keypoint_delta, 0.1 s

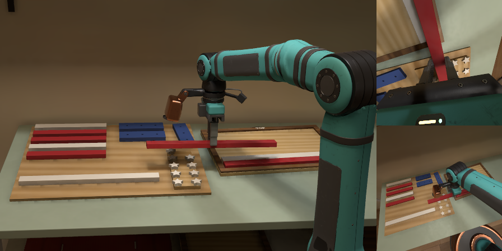R 106 715 1417, 3 99 -15, 14 -15 -98, 27. Camera 823, 2 43 90, 100 -5 0

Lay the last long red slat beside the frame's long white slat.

R559501531503499486502499502
